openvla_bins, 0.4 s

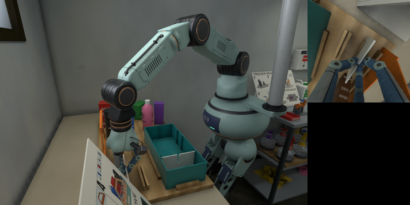R -93 213 546, 0 94 33, -96 10 -26, 0, tips 0 -10 146, 6 4 146, -5 4 146. Base. Camera 455, 0 -94 -33

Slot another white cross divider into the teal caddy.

131 101 120 128 138 132 8 128 128 128 128 128 128 128 128 128 128 128 128
